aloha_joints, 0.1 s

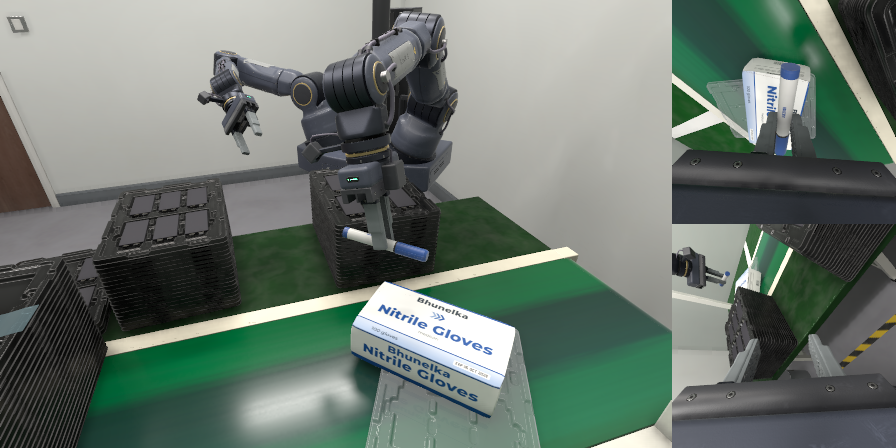R joints 85 59 95 128 -53 31 -146, 421 -160 942, 48 73 -49, 15 -62 -77, 58. L joints -5 58 -17 37 -21 77 -91, 682 323 932, 11 27 -96, -99 -1 -12, 16. Torso joints 446. Camera 1129 506 1240, -74 -44 -51, -49 87 -3
[-0.080, 1.006, -0.299, 0.646, -0.363, 1.348, -1.580, 0.14, 1.491, 1.026, 1.656, 2.237, -0.919, 0.534, -2.552, 0.53, 0.446]

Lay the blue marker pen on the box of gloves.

[0.016, 1.045, -0.283, 0.608, -0.355, 1.291, -1.660, 0.00, 1.491, 1.025, 1.656, 2.237, -0.919, 0.534, -2.551, 0.53, 0.446]
